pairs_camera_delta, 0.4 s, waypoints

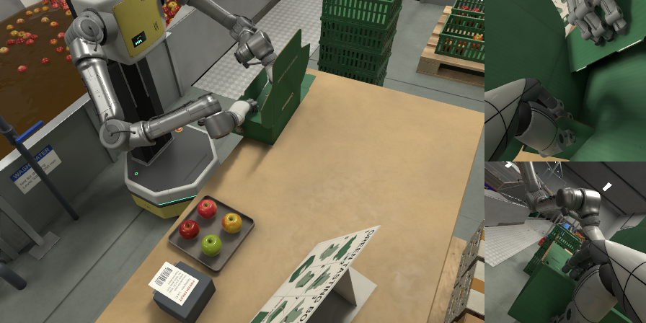R 10 -154 1404, 29 30 91, 39 -90 18, 71, tips 12 10 134, 25 97 136, 7 97 135, -11 99 131. L 172 -248 1476, 45 62 64, -25 -60 76, 0, tips 17 -42 133, 26 -55 135, 7 -56 135, -11 -57 131. Base. Camera 1812, -10 -66 -75

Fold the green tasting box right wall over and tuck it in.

R: position x=+2 y=+8 z=+8 rotation rx=-3.9 ry=-1.7 rz=+1.9 grip=-17 thumb thumb_x=-1 thumb_y=+6 thumb_z=+0 index index_x=+0 index_y=-3 index_z=+0 middle middle_x=+0 middle_y=-2 middle_z=+0 ring ring_x=+0 ring_y=-1 ring_z=+0 | L: position x=-3 y=-5 z=-5 rotation rx=+0.1 ry=-0.5 rz=+0.3 thumb thumb_x=+0 thumb_y=+1 thumb_z=+0 index index_x=+0 index_y=-2 index_z=+0 middle middle_x=+0 middle_y=-2 middle_z=+0 ring ring_x=+0 ring_y=-2 ring_z=+0 | base forward=+0 left=+0 turn_left=+0.0
